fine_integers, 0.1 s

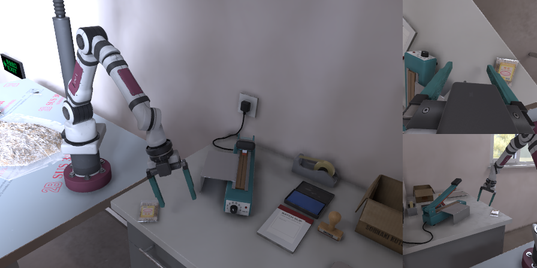R 336 -322 66, 30 -13 -95, -95 2 -30, 80. Camera 323 -984 628, 9 88 -47, 100 -8 5
33582,-32209,6588,-20640,21519,-4570,8000

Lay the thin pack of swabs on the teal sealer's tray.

30785,-30634,6989,-21833,22728,-5095,8000
